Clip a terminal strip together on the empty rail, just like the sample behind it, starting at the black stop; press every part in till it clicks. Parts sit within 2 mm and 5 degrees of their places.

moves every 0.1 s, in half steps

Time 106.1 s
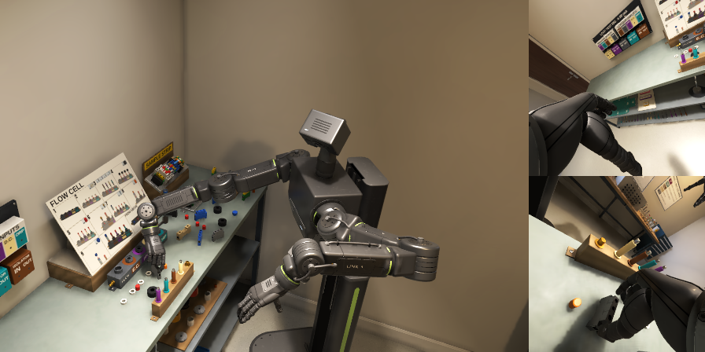C529 R424784572488599490560499420034t512507604i513570605m506537562r492534555l482533550e481720614 L516709451500600500598500521081t513510603i518411604m503410605r489410602l476412586e613672468

Rt500504500i500494500
Rt500503500i500495500
Rt500503500i500495500
Rt500504500i500495500
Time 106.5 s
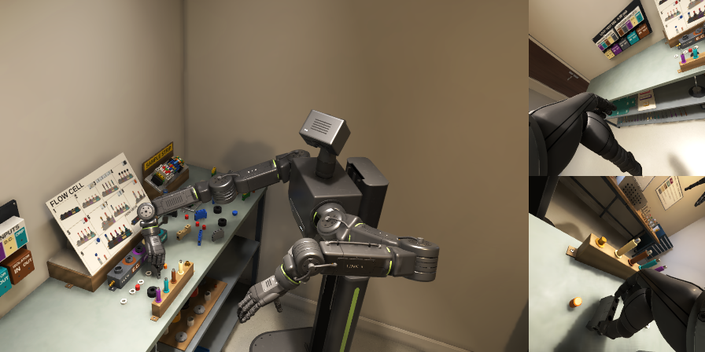C529 R424784572488599490560499420028t512510604i513565605m506537562r492534555l482533550e481720612 L516709451500600500598500521081t513510603i518411604m503410605r489410602l476412586e613673468

Rt500504500i500495500
Ri500497500
Rt501511499i501491499m500500498r500500498l500500498
Ri501490499
Rt500503500i500497500m500500499r500500499l500500499
Rt500498500i500501500m500500501r500500501l500500501
Rt500497500i500502500
Rt500497500i500502500
Rt500497500i500503500
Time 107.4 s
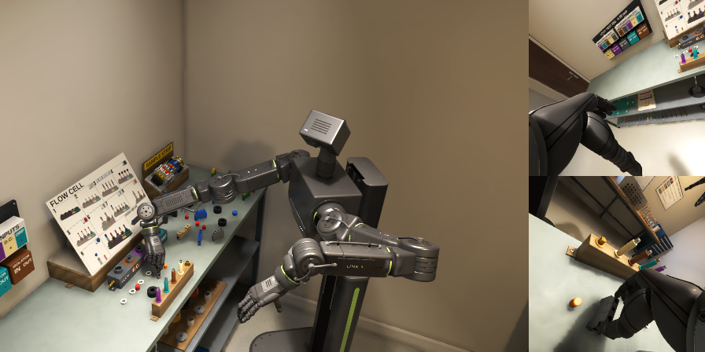C529 R424784572488599490560499420030t512509605i512566605m506537562r492534555l482533550e481720612 L516709451500600500598500521081t513510603i518411604m503410605r489410602l476412586e613673468

Ri500505500
Rt500499500r500500501
hold
Rt500501500
R503498503500498502500
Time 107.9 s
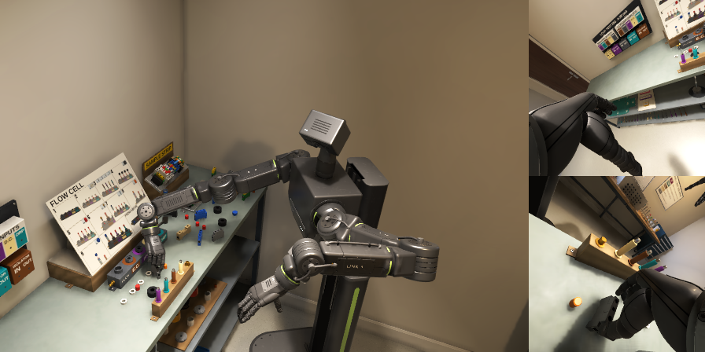C529 R424784572488599490560499420034t512507605i512570605m506537562r492534556l482533550e481720612 L516709451500600500598500521081t513510603i518411604m503410605r489410602l476412586e613673468

R502502502499498504500e494500527
R502504502496498507500e487500559
R503506503
R505504503495500505500
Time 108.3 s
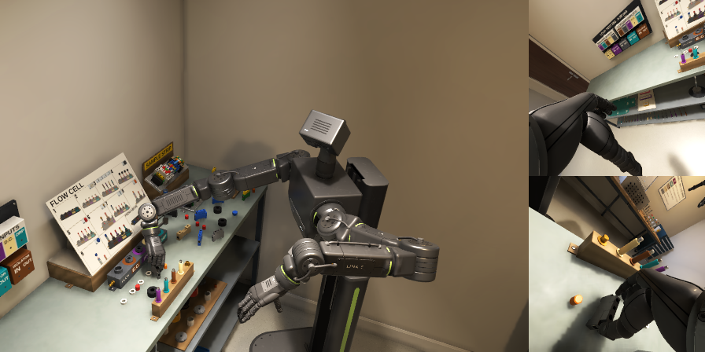C529 R424785572485598489561500421033t512508605i512570605m506537562r492534556l482533550e480720618 L516709451500600500598500521081t513510603i518411604m503410605r489410602l476412586e613673468

R503502503497500503500
hold
hold
R503500503t500503500i500497500
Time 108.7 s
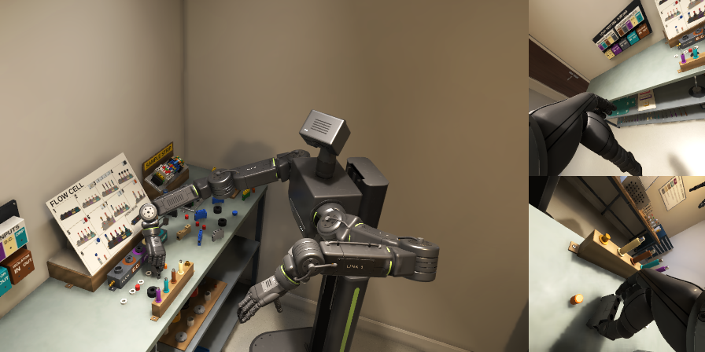C529 R424785572484598488561501421033t512508605i512570605m506537562r492534556l482533550e479720621 L516709451500600500598500521081t513510603i518411604m503410605r489410602l476412586e613673468

Rt500505500i500495500
hold
Rt500504500i500495500
Rt500504500i500499500
Rt501505499i501494499r500500499
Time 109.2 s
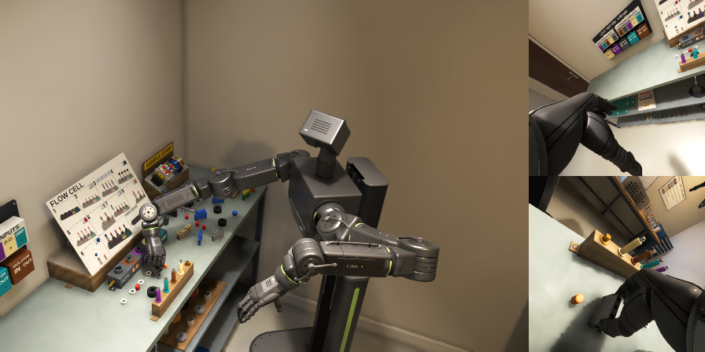C529 R424785572484598488561500421027t512512605i512566605m506537562r492534556l482533550e479720621 L516709451500600500598500521081t513510603i518411604m503410605r489410602l476412586e613673468

Rt501512498i502487498m500500498r500500498l500500498
Rt501518497i502481496m500500497r500500497
Rl501500498
Rt501519497i502481496m500500497r500500498l501501498
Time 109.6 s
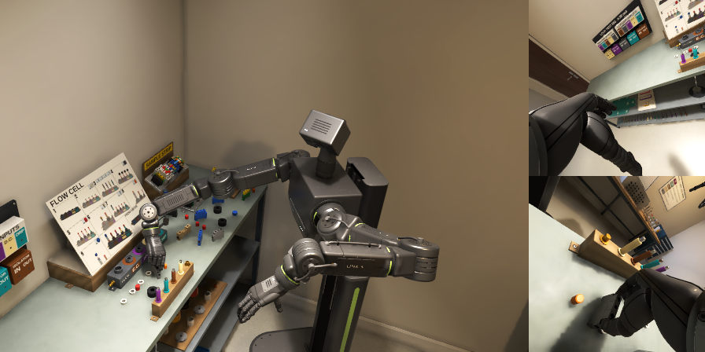C529 R424785572484598488561500421025t513513604i512564605m506537559r492534553l482533548e479720621 L516709451500600500598500521081t513510603i518411604m503410605r489410602l476412586e613673468

Rr500500498
Rm500500497r500500498l500500498
Rr499500498l500500498
hold
Rm500500498r500500498l500500498
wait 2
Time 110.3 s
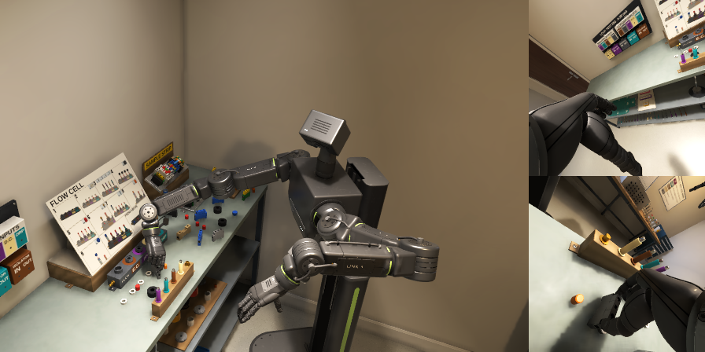C529 R424785572484598488561500421025t513513605i513564605m506537554r492534549l482534544e479720621 L516709451500600500598500521081t513510603i518411604m503410605r489410602l476412586e613673468

Rm500501498r500501499l500501499
hold
R504500501
hold
Rr499501499
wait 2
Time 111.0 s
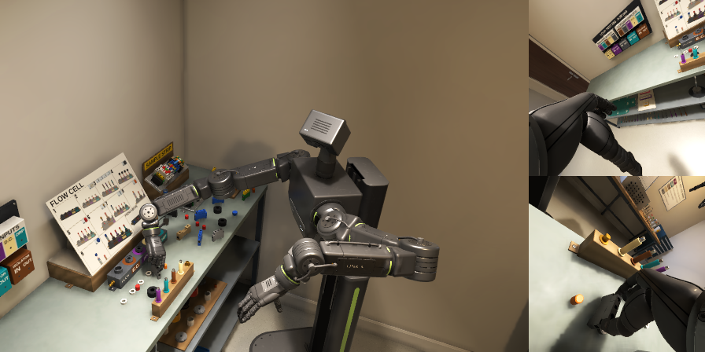C529 R424785572484598488561500421025t513513605i513564605m506538553r491535548l482535543e479720621 L516709451500600500598500521081t513510603i518411604m503410605r489410602l476412586e613673468

R503480503
R503456503
R503422505
R504396509500502502500
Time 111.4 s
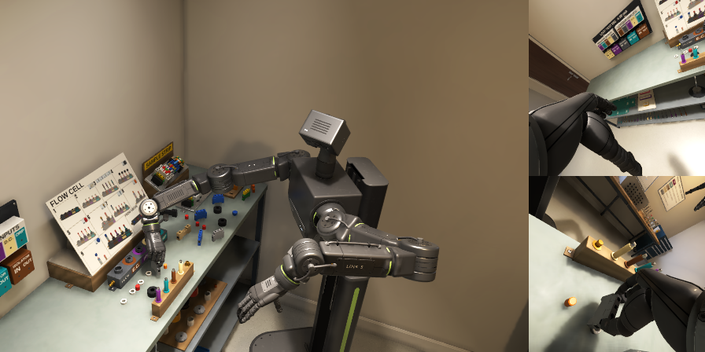C529 R424778572484598488561501421025t513513605i513564605m506538553r491535547l482535543e478717626 L516709451500600500598500521081t513510603i518411604m503410605r489410602l476412586e613673468

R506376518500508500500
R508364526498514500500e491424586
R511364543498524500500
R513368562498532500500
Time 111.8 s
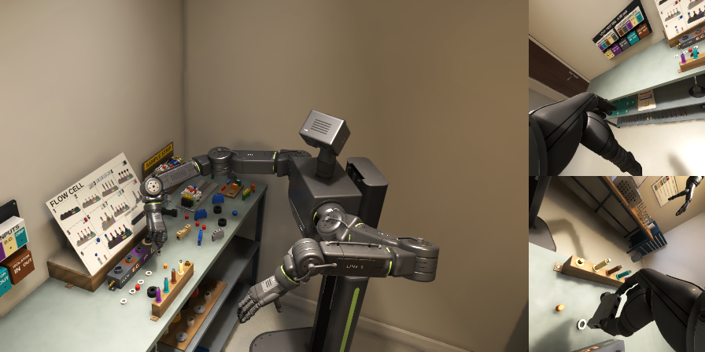C529 R425760575482598489556501417025t513513605i513564605m506538553r491535547l482535543e476706640 L516709451500600500598500521081t513510603i518411604m503410605r489410602l476412586e613673468

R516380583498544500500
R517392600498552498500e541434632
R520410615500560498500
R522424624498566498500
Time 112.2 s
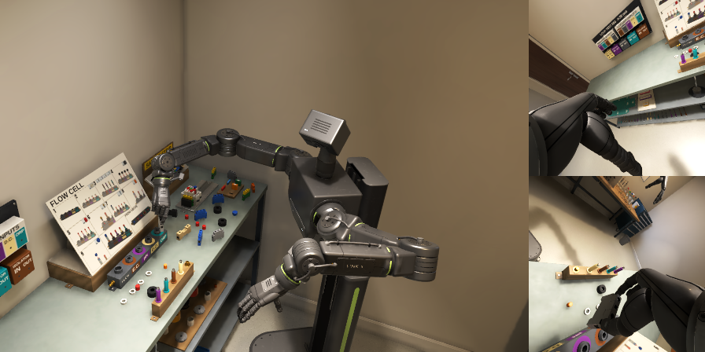C529 R427741592480598495528501404025t513513605i513564605m506538553r491535547l482535543e481695661 L516709451500600500598500521081t513510603i518411604m503410605r489410602l476412586e613673468

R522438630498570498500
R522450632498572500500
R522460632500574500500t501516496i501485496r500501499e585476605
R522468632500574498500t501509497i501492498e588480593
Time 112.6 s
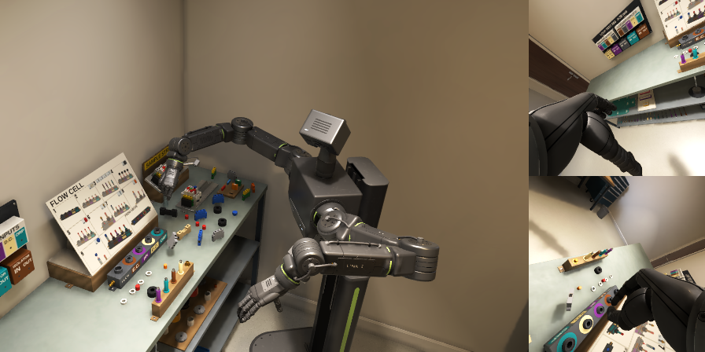C529 R430733611479598502493500400000t514531601i515546601m506538553r491535547l482535543e494690681 L516709451500600500598500521081t513510603i518411604m503410605r489410602l476412586e613673467

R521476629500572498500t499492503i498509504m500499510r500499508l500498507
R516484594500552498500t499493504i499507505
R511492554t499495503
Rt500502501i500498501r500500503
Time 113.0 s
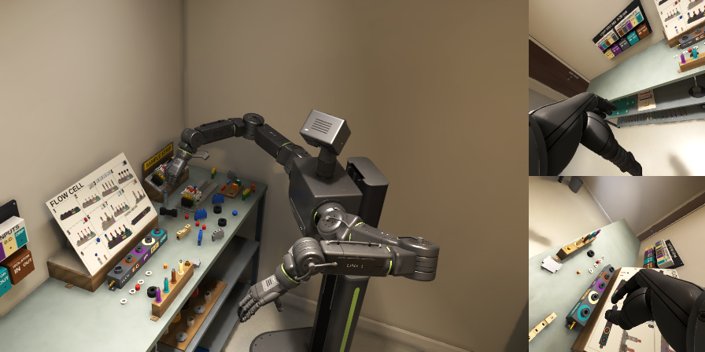C529 R432730628482598508461500408005t513527604i514551606m506537562r491534555l482533550e505689692 L516709452500600500598500521081t513510603i518411604m503410605r489410602l476412586e612673467

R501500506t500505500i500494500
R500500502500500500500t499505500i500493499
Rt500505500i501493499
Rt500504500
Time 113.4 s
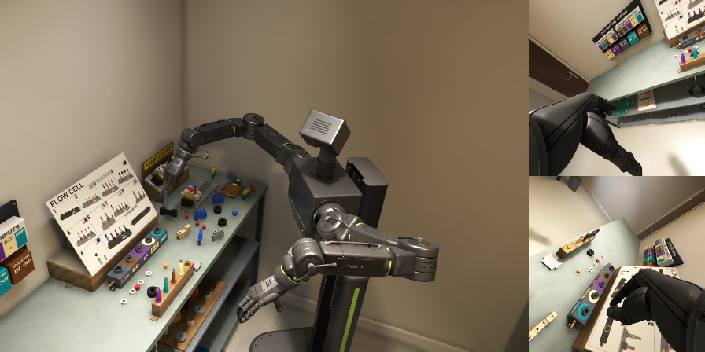C529 R432730628482598508461501408000t513532604i514544605m506537563r491534556l482533550e505689692 L516709451500600500598500521081t513510603i518411604m503410605r489410602l476412586e612673467

Rt500504500
R505496497498506498500
R508492490497514495500t501508497i501492497m500500499r500500499l501500499
R517488479494526489500t501515494i502485494m500500497r500500497l501500498
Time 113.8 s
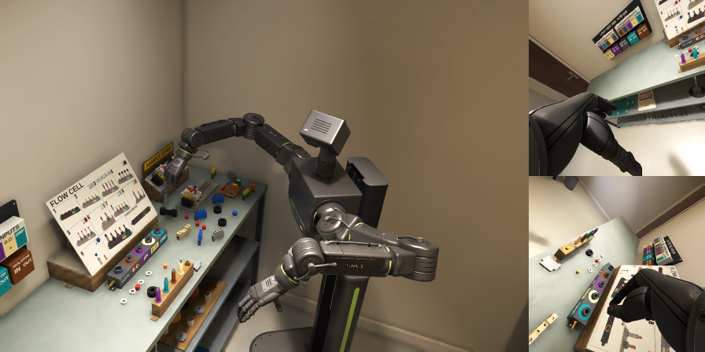C529 R433730627484598508457500410000t513535604i514543605m506537562r491534555l482533550e505689692 L516709451500600500598500521081t513510603i518411604m503410605r489410602l476412586e612673467

R525490471491536484500t501513495i502486495r500500498
R531494464488548481500t501506497i501493497
R534498458484556480500t500488501i497509501m500499501r500500501l500500501
R537502455480562479500t500472501i496527502m500500502r500500502
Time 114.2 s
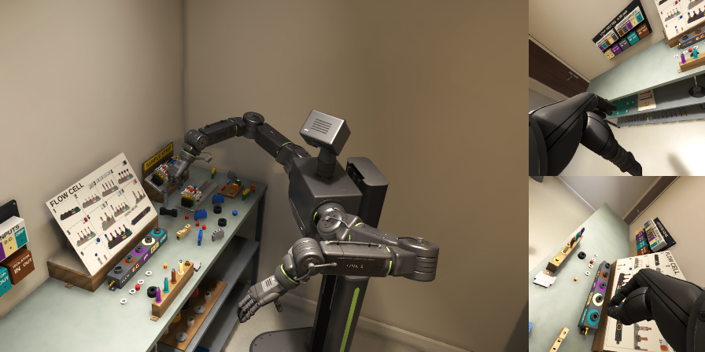C529 R437729622494600505439501421000t512532604i516541605m506537560r491534554l482533548e505687692 L516709451500600500598500521081t513510603i518411604m503410605r489410602l476412586e612673467

R539506453476564478500t500471500i498531501
R539512453474564480500i498528499l500500501e498492498
R541518454473564482500t500490499
R541524454472564486500t501497500i499506498
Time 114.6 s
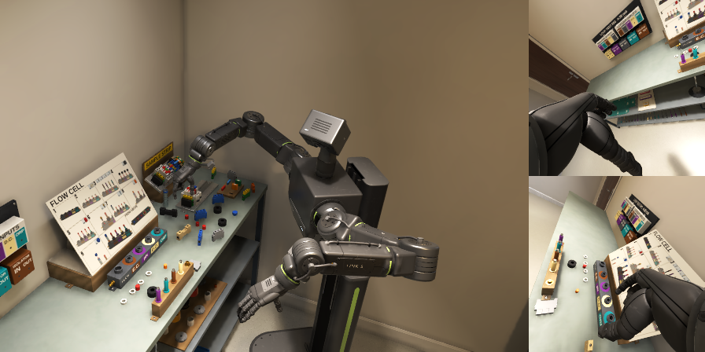C529 R444731613506599491413500451038t512505604i513574606m506537562r491534555l482533550e505686691 L516709451500600500598500521081t513510603i518411604m503410605r489410602l476412586e612673467

R543530454472564488500
R543540454469564491500
R543548454469564493500
R543560454468564495500
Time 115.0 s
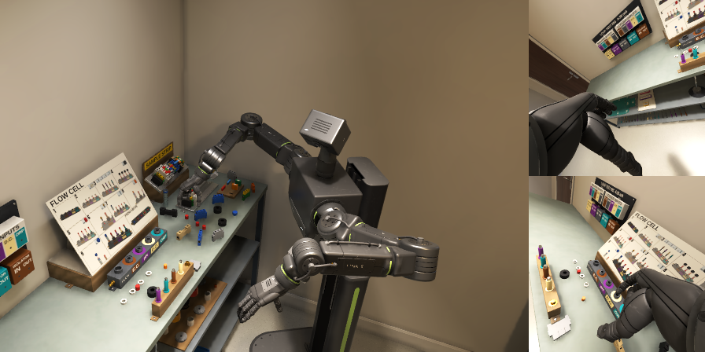C529 R450738605504596473401500484038t513504605i513574605m506537562r491534555l482533550e503688690 L516709451500600500598500521081t513510603i518411604m503410605r489410602l476412586e612673467

R545574455468564497500
R542594456469562501500e458544468
R540612458471556504500e449556454
R534624465474548505500
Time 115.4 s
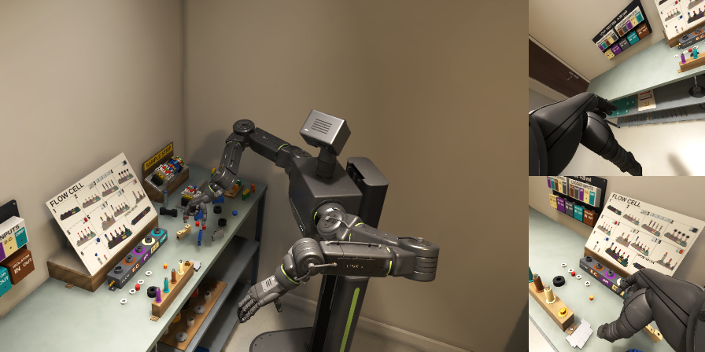C529 R456751599494592460401500513038t513504605i513574605m506537562r491534555l482533550e497694685 L516709451500600500598500521081t513510603i518411604m503410605r489410602l476412586e612673467

R529632472479538503500
R523630480485526505500
R517624487491516504500e477578458
R511606494495510503500e485562468
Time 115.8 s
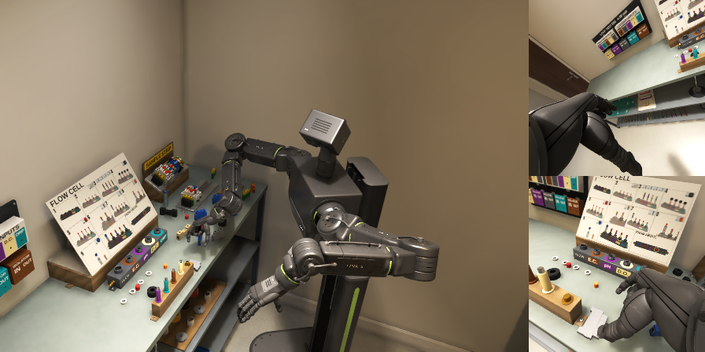C529 R459774594485587453405500531038t513504605i513574605m506537562r491534555l482533550e492708678 L516709451500600500598500521081t513510603i518411604m503410605r489410602l476412586e612672467

R507584497e491546477
R504554501e497532487
R502528502e499516494
Re498504498
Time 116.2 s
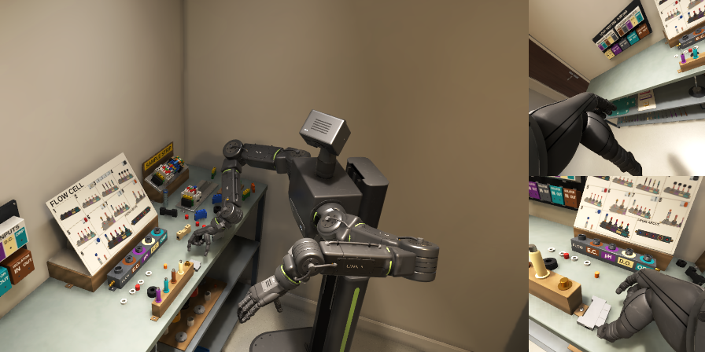C529 R460783594484587453405500533038t513504605i513574605m506537562r491534555l482533550e490714675 L516709451500600500598500521081t513510603i518411604m503410605r489410602l476412586e612673467

hold
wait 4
R500500500
hold
hold
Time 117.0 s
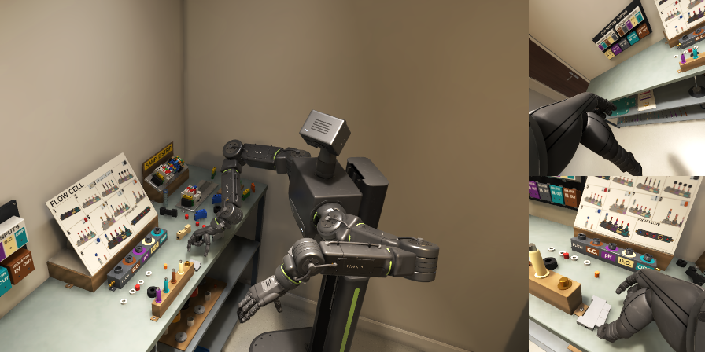C529 R459783594484587453405500533038t513504605i513574605m506537562r491534555l482533550e490714675 L516709451500600500598500521081t513510603i518411604m503410605r489410602l476412586e612673467

hold
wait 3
R498502500
R497506495498498500500
R495512493498496500500
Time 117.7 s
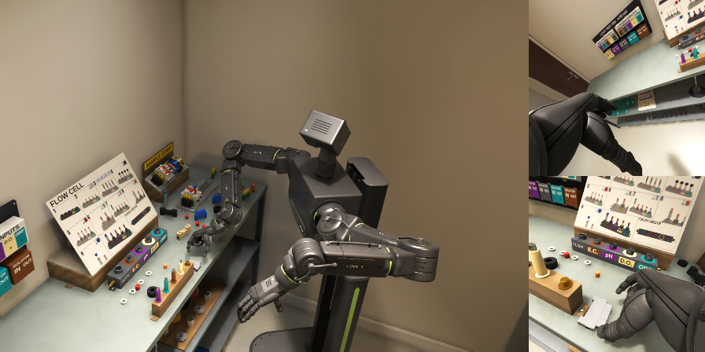C529 R459784593484587453405500532038t513504605i513574605m506537562r491534555l482533550e490714674 L516709451500600500598500521081t513510603i518411604m503410605r489410602l476412586e612673467

R494518490
R494526490500496500500
R496532491
R497536493500498500500
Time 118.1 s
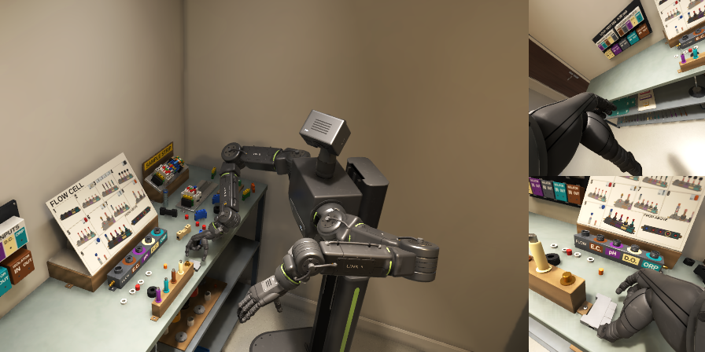C529 R458788591485587452405500530038t513504605i513574605m506537562r491534555l482533550e489716673 L516709451500600500598500521081t513510603i518411604m503410605r489410602l476412586e612673467

R500538498
R500532500
R502526502t500501500i500497500
Rt500503500i500495500e497504493
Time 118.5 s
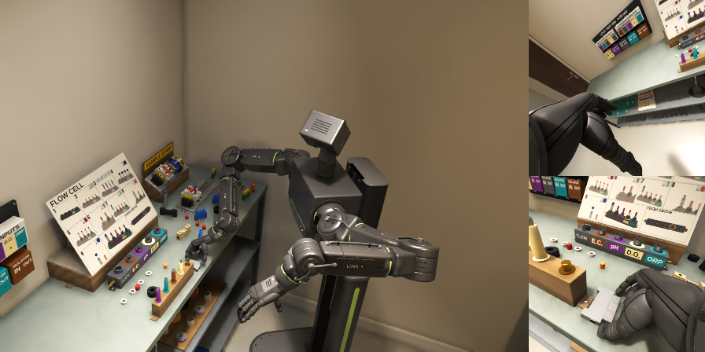C529 R458793591485587452405500530037t513505605i513572605m506537562r491534555l482533550e489720671 L516709451500600500598500521081t513510603i518411604m503410605r489410602l476412586e612673467

R502508502i500495500
R502504502t500503500i500495500
Rt500503500i500495500
Ri499495500
Rt499504500
